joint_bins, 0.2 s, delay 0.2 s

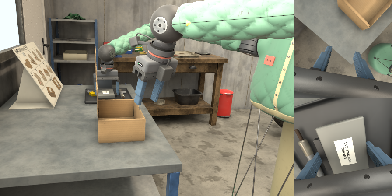R joints 107 58 -121 95 97 -73 -50, 805 -454 889, 0 0 -100, 99 -12 0, 98. L joints 110 50 -108 104 106 -67 -17, 808 211 1051, 13 -28 -95, -92 -40 -1, 50. Torso joints 627. Base. Camera 1026 853 1248, -31 -91 -28, -95 31 4

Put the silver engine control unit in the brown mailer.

132 119 132 136 131 124 144 204 128 128 128 128 128 128 128 117 128 128 128 128
